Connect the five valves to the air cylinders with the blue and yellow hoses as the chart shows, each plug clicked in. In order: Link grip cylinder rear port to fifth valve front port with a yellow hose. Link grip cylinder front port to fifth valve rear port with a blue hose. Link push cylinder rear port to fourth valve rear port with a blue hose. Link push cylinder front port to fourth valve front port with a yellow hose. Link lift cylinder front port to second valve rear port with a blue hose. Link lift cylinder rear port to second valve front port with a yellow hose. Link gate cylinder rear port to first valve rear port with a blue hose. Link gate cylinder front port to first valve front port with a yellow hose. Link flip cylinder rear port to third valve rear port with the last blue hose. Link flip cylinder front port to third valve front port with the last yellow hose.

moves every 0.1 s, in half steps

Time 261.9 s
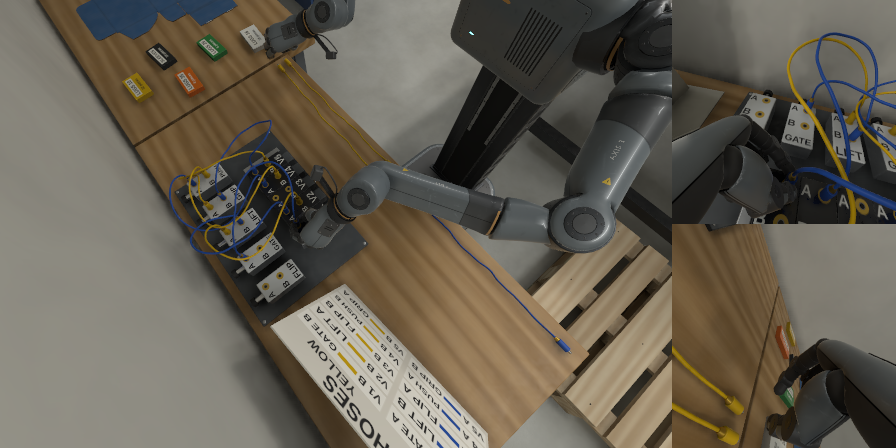C569 R444669452461577551411482458011t517527623i525565625m506544575r487540567e509573497 L467669314450575544538474589000t515464623i524443624m506455563r486457556e589624296

hold
hold
hold
L500512498
L500514498
L500518498
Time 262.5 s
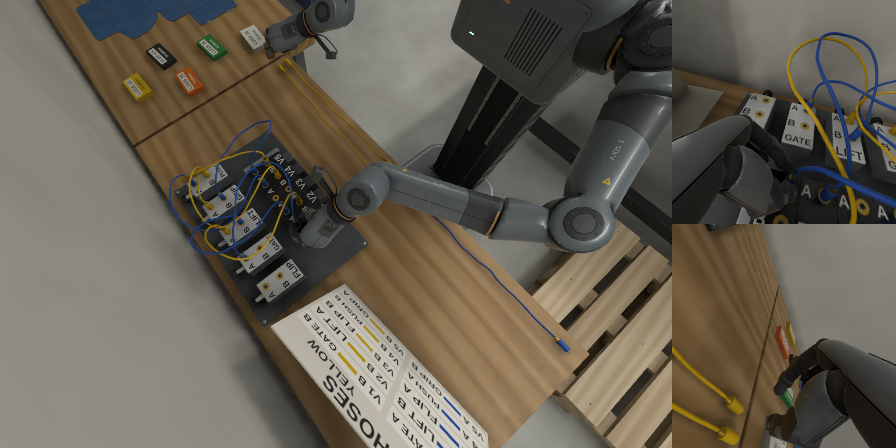C569 R444669452461577551411482458011t517527623i525565625m506544575r487540567e509573497 L467669314450575544539474588000t516464623i524443624m506455563r486457556e589625296

L500520498
L500522498
L500524498
L501526498
L501528496
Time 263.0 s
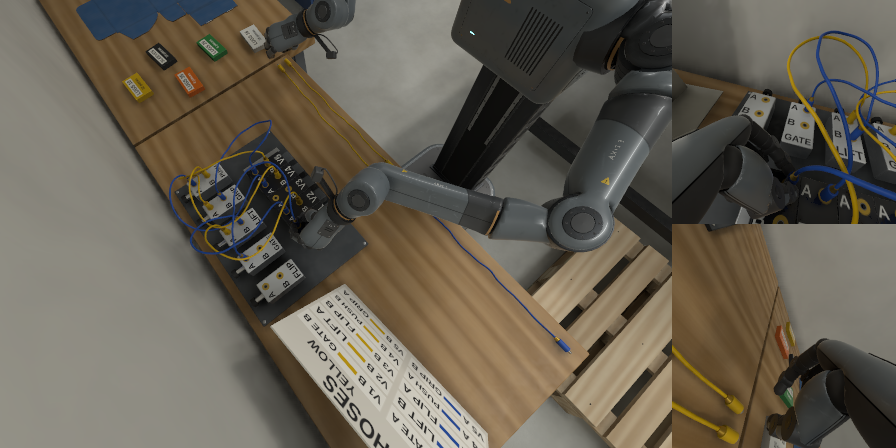C569 R444669452461577550411482458011t517527623i525565625m506544575r487540567e509573497 L466670314449574544539474588000t516465623i524444624m506455563r486457556e589625296

L501530496i498517493
L500530498t503478492
hold
hold
hold
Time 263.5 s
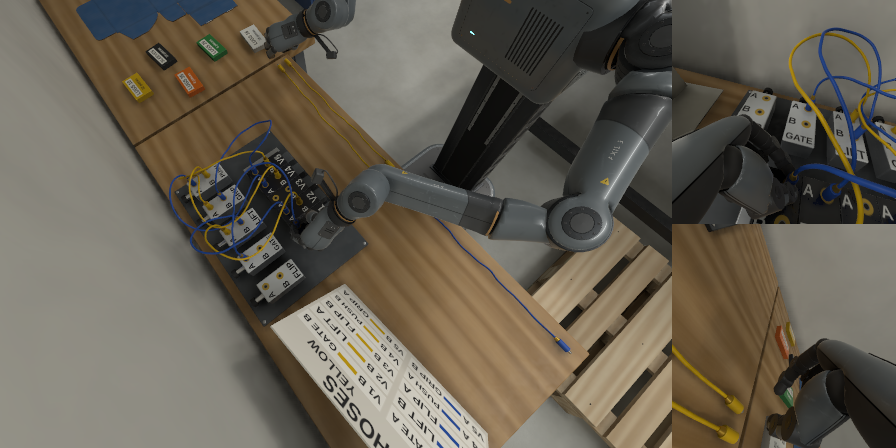C569 R444669452461577550411482458011t517527623i525565625m506544575r487540567e509573497 L466671313449574544539474588000t516465623i524444624m506455563r486457556e589626296

hold
hold
L500514498e498494499
L500506498
L500500498
L500496498t503484495i499513495
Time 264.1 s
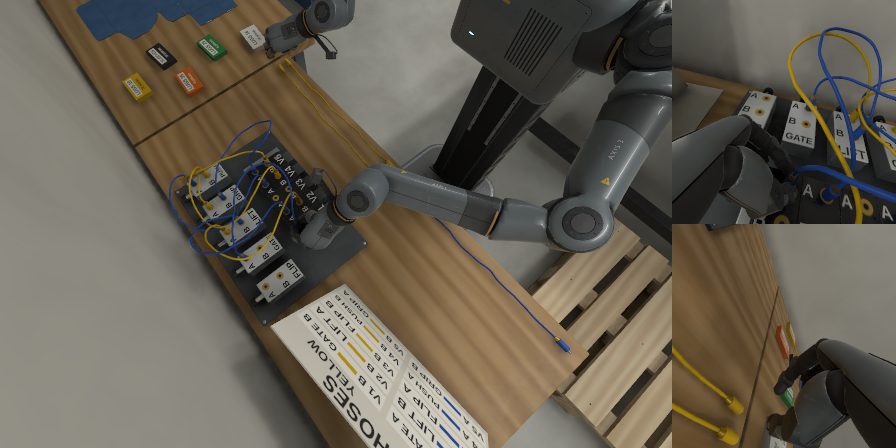C569 R444669452461577551411482458011t517527623i525565625m506544575r487540567e509573497 L466671313450575544538474589000t515465623i524444624m506455563r486457556e589624296

L500496498t502495498i500505498
Lt501501500i500500499
L500496500t501501500i500499500
Lt500501500i500498500
Lt501502500i500498500
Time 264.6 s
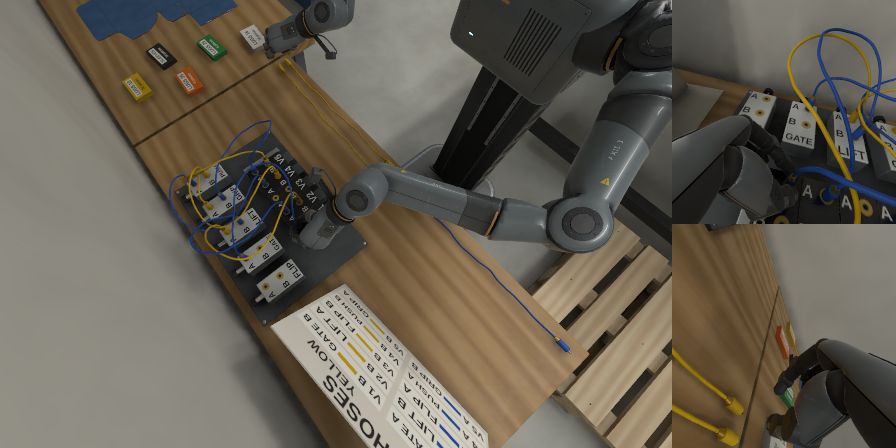C569 R444669451461577551411482458011t517527623i525565625m506544575r487540567e509572497 L466670313450575544538473589003t515467623i525442624m506455563r486457556e589624296

Lt501506500i500495500m500501502r500501502
Lt502506500i501494501m500501506r500502505
Lt501504500r500503506
Lt501501500m500500506r500502507
L502500500m500500506r500501505
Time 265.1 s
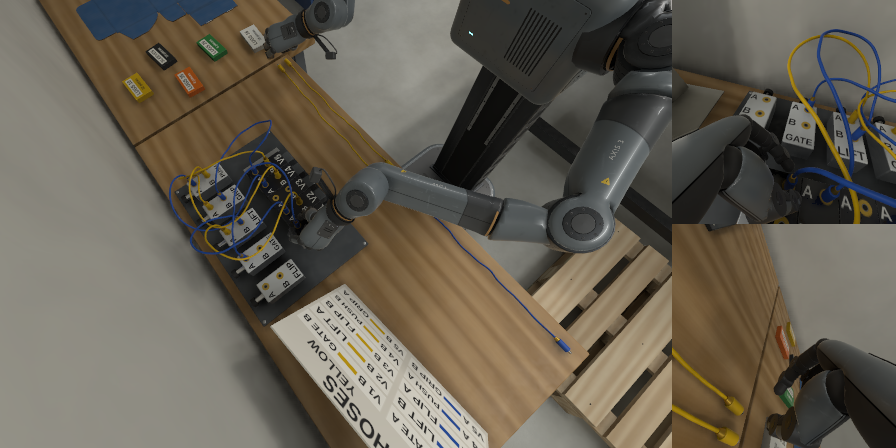C569 R444669451461577551411482458011t517527623i525565625m506544575r487540567e509572497 L466670313450575544538474589011t516473623i525435625m506456569r487460562e589624296

L511492493m500500505r500500504
L519480485m500500504
L530466478
L537452474r500500501
L542436469e542462471
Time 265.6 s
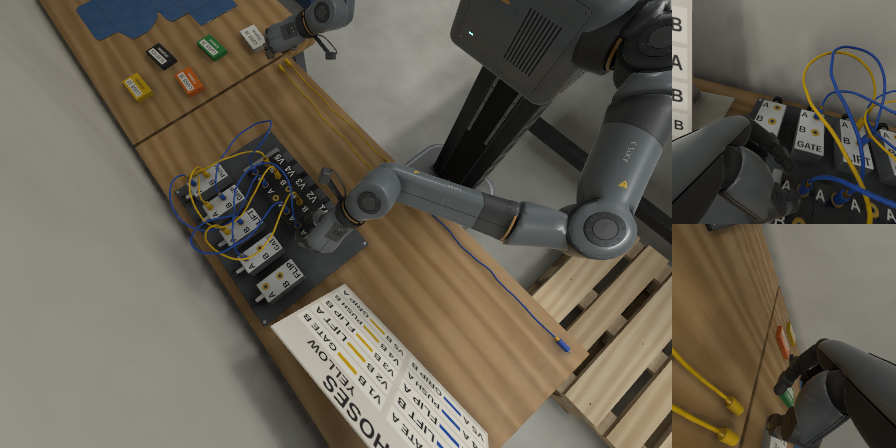C569 R444669451461577551411482458011t517527623i525565625m506544575r487540567e509573497 L472663309450575544538474589011t517473623i525435625m506456575r487460566e595621292

L548428469e546454470
L554432484492502494500e543454475
L560448508484506485500e531458482
L554474534479508481500e510464489
L545502555476510477500
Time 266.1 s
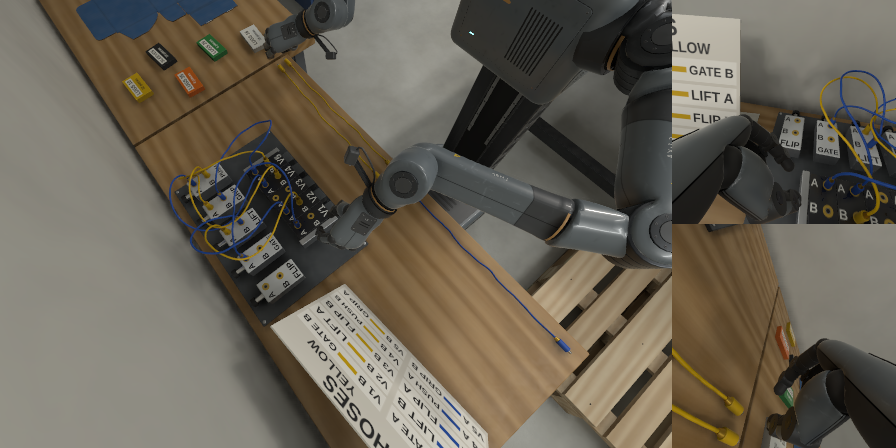C569 R444669451461577551411482458011t517527623i525565625m506544575r487540567e509573497 L487649308458582537539479590011t517473623i525435625m506456575r487460567e604610286

L539518562473510474500
L535522563473508474500
L532524562473508476500
L530524561473510476500
L527522557473510474500
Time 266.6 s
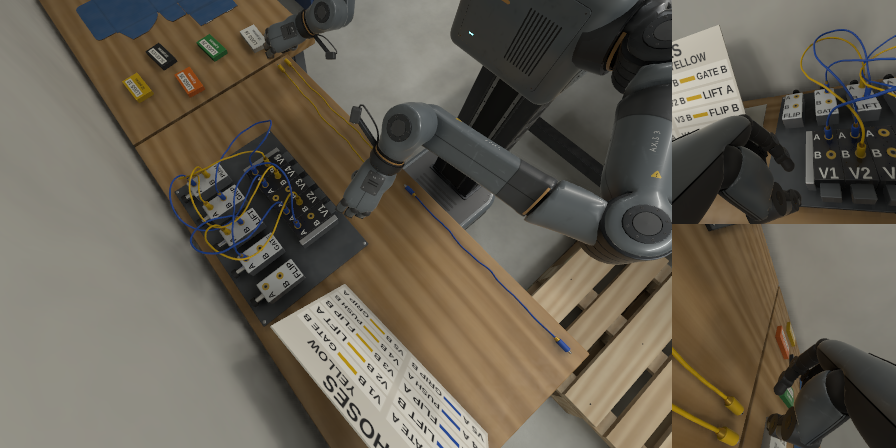C569 R444669451461577551411482458011t517527623i525565625m506544575r487540567e509573497 L497655323480596517543493590011t517473623i525435625m506456575r487460567e594609288

L526520553473508476500
L523520550475508475500e444492524
L522520546475510475500e441490529
L521518544473510476500e444490531
L521518544473508476500e441484536
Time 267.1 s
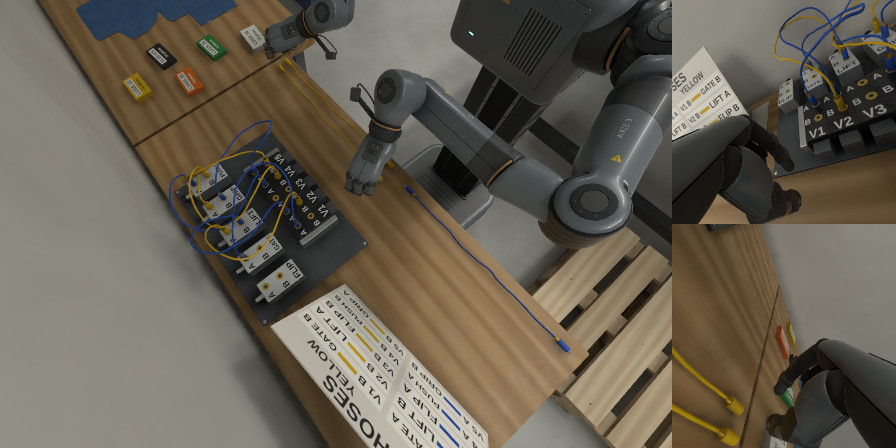C569 R444669451461577551411482458011t517527623i525565625m506544575r487540567e509573497 L504660335502600494550504587011t517473623i525435625m506456575r487460567e579607295

L519516543473508476500e436468541
L519516541473510476500e440464542
L520516538473510476500e442462548
L520518538475508475500e442466556
L520518538476508477500e447472559
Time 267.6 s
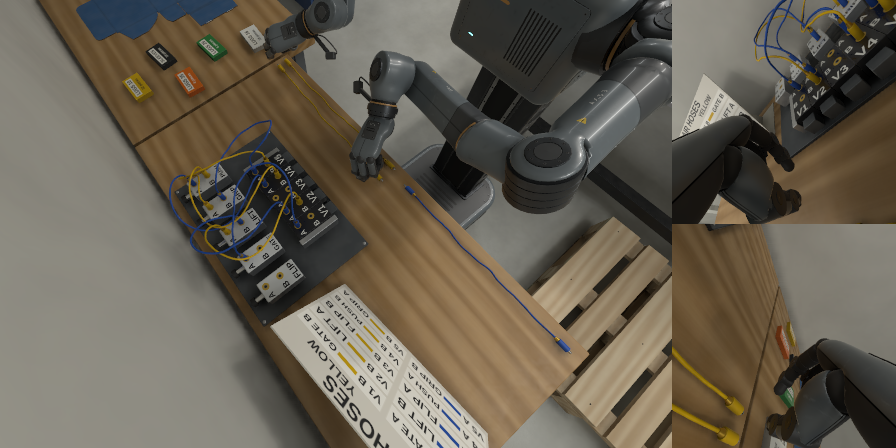C569 R444669451461577551411482458011t517527623i525565625m506544575r487540567e509573497 L510665344522592469558513580011t517473623i525435625m506456575r487460567e563598308

L520518538476508477500e452476562
L517516535476508479500e455476565
L516514529479508483500e462472561
L512512522484506485500e472478552
L508508516489504488500e480484542
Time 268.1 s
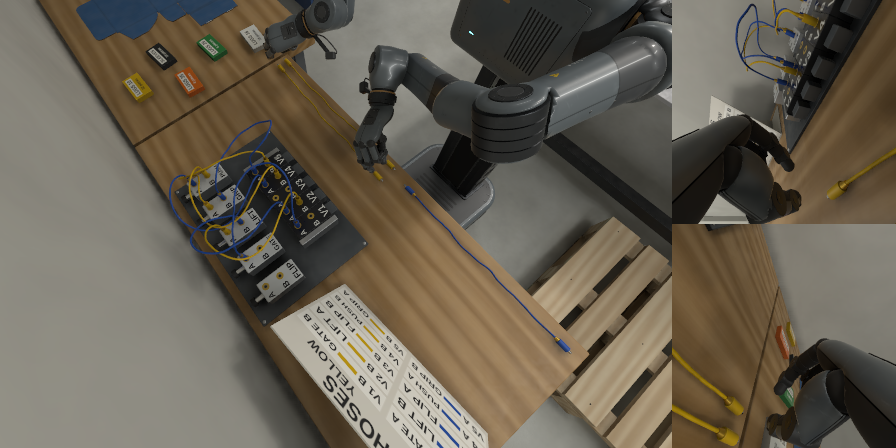C569 R444669452461577551411482458011t517527623i525565625m506544575r487540567e509572497 L515668352534579449566518573011t517473623i525435625m506456575r487460567e552592324

L506504509
L503500503500500498500
hold
hold
R501512498505500503500 L499514502495500497500e492496518
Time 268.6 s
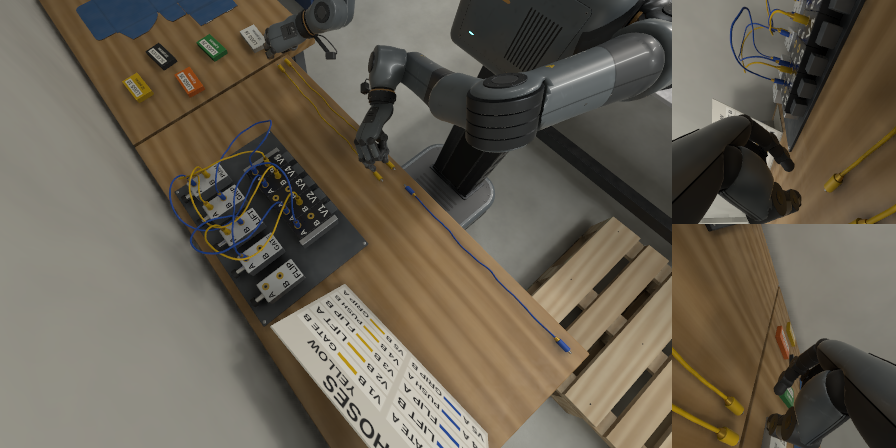C569 R444669451461577551411482458011t517527623i525565625m506544575r487540567e509572497 L516669353537576447567518572011t517473623i525435625m506456575r487460567e551591327

R503526495510500508500 L499528504490500494500e484494541
R502536493513500509500 L498534507487498491500e481496554
R500536494513500509500 L497534505487498491500e484510550
R500534494510500508500 L499534504492500492500
R503528495507500504500 L500528502495500495500
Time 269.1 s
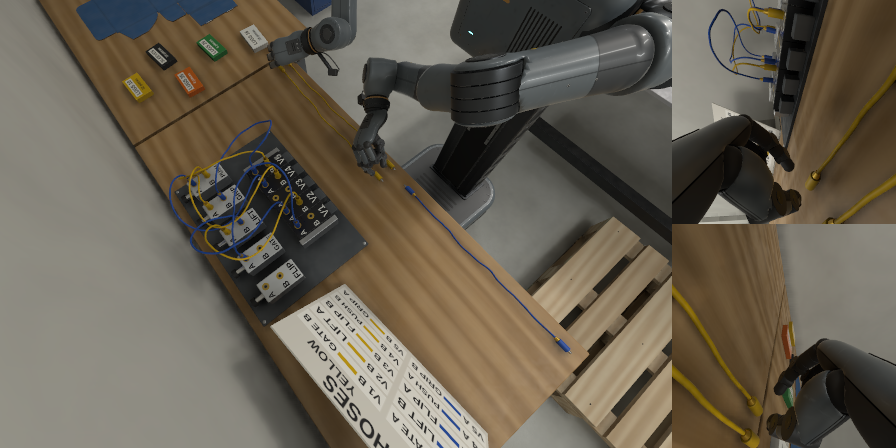C569 R444677450456568558412480456011t517527623i525565625m506544575r487540567e503586496 L515677353542568440568520571011t517473623i525435625m506456575r487460567e547593338

R503524497 L502526500
R500520500500500502500 L502522500e501528498
R500518500e490512492 L500518500e502530491
R500516500e492510494 L500516500e502526493
R500508498e495504495
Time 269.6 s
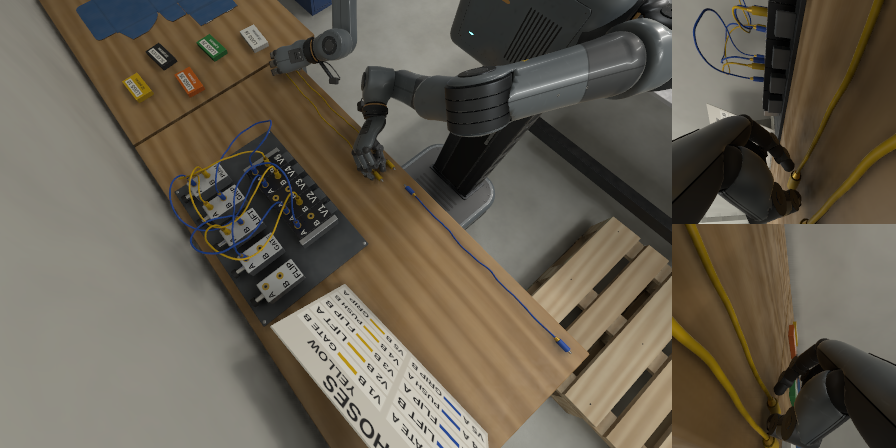C569 R444682450454567559413479456011t516527623i525565625m506544575r487540567e501591495 L515682353543567439568520571010t517473623i525435625m506456575r487460567e547599338

Re500504500
Rt502499501
hold
hold
Rt503498501 Lt502501501
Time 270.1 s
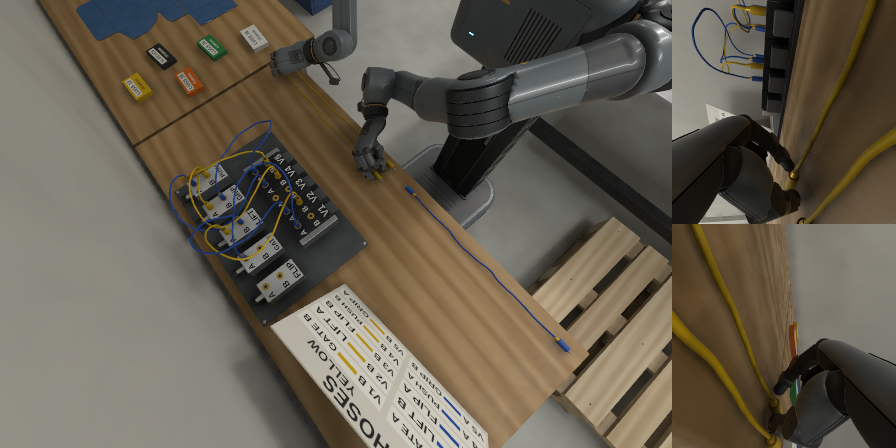C569 R444683450455567559413480456009t515529623i525565625m506544575r487540567e501591495 L515682354543567439568520571010t516472623i525435625m506456575r487460567e547600338

hold
hold
Rt504497500
R499502502t503502500i500498500 Lt501497500i500503500
Rt502505500i500496500 Lt501494500i500505500
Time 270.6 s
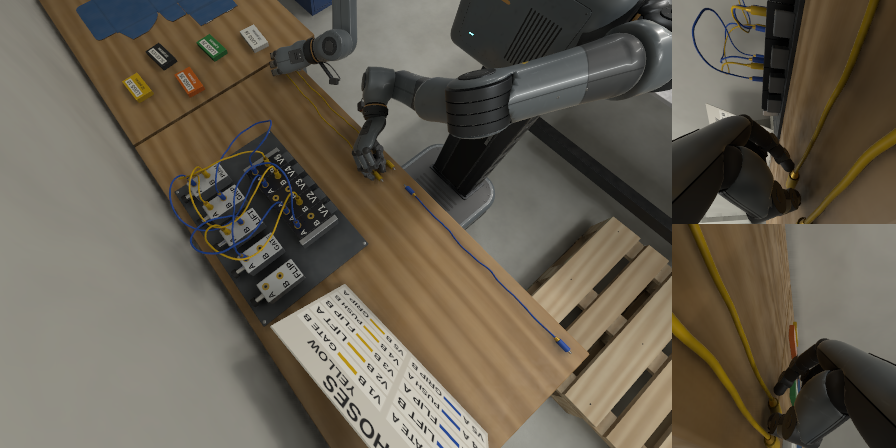C569 R444682450455567559413480456009t516529623i525564625m506544575r487540567e501591495 L515682354543567439568520571008t516471624i525436625m506456575r487460567e547600338

Rt501504500 Li500506500
Rt501505500i500496500 Lt500494500i499506500
Rt501505500i500496500 Lt500494500i499506500
Ri500496500 Lt500495500i499507500
Rt500504500i499495500 Lt501496499i500505498
